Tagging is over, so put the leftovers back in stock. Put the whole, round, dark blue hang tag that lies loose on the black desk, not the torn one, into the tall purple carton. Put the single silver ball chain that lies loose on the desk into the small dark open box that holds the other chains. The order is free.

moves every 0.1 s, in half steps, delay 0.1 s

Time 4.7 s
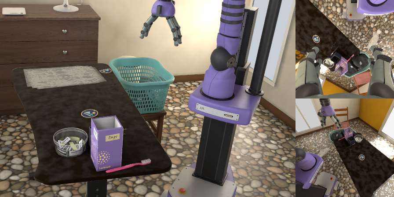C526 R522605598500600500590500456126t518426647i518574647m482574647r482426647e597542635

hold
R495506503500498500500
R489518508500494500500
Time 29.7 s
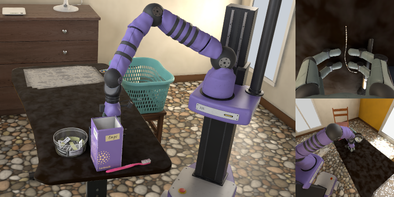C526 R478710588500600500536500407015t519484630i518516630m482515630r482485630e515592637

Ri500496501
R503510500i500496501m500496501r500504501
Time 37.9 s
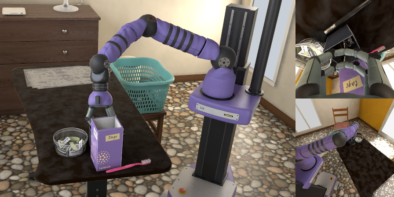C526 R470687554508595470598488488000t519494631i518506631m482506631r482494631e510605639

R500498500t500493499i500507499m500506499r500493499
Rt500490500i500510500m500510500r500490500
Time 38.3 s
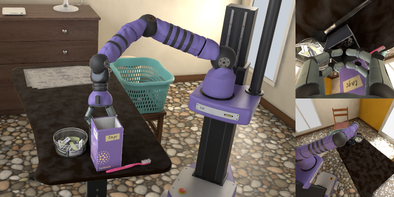C526 R470687554508595470598488488010t519487630i518512630m482512630r482488630e510605639

hold
hold
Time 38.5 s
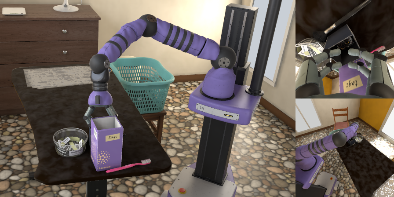C526 R470687554508595470598488488016t519484630i518516630m482516631r482484631e510605639

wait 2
R500498500
hold
R500492500
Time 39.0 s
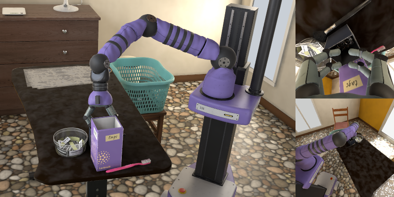C526 R470687554508595470598488487017t519484630i518516630m482516631r482484631e510605639

R501480502
R499466506t500495500i500504500m500505500r500495500
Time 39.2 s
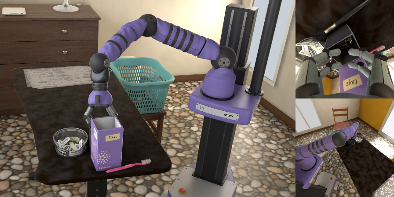C526 R470686554508595470598488488017t519484630i518516630m482516631r482484631e510604639

R498450514t500489502i500510500m500510500r500490500
R494438526t500489500i500511500m500511500r500489500
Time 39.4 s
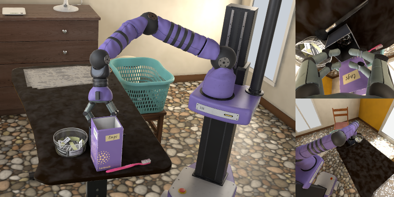C526 R470682555508595470598488487021t519481631i518518630m482518631r482482631e511602640

R490428539
R488428542
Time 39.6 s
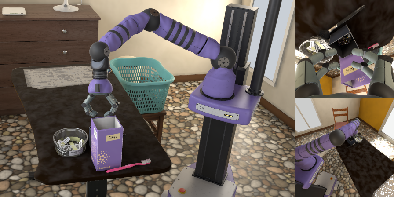C526 R469674559508595470599488487036t519474631i518525630m482525631r482475631e512599642

R489438540
R492450530
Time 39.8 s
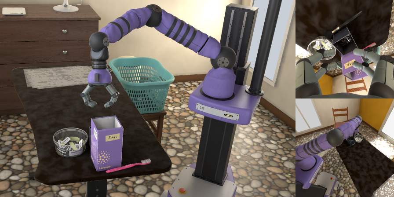C526 R468666563507595470599488487040t519472630i518528630m482528631r482472631e514595645

R495464521
R496478512
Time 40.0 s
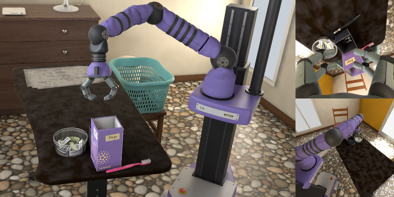C526 R467661566508595470599488488040t519472630i518528630m482528631r482472631e516592647

R497492507
hold
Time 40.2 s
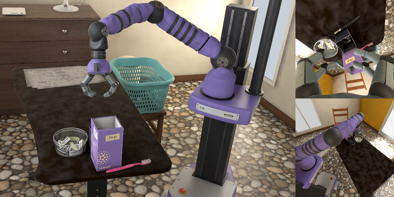C526 R467660567508595470599488487040t519472630i518528630m482528631r482472631e517591648

hold
hold
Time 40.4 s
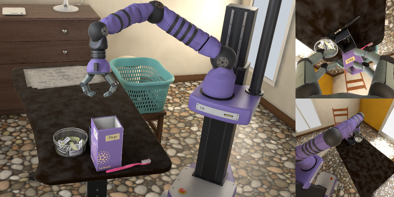C526 R466660568508595470598488487040t519472630i518528630m482528631r482472631e517591648

hold
hold
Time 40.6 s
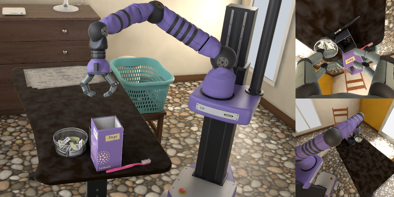C526 R466660568508595470598488488040t519472630i518528630m482528631r482472631e516591648

hold
hold
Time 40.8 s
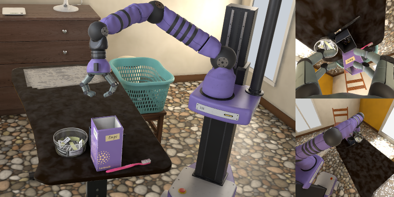C526 R466660568508595470598488488040t519472630i518528630m482528631r482472631e516591648

hold
hold
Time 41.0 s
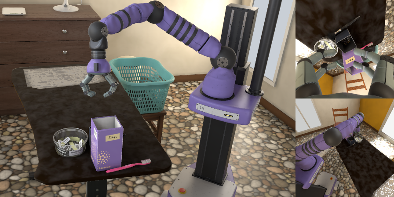C526 R466660568508595470598488488040t519472630i518528630m482528631r482472631e516591648

done
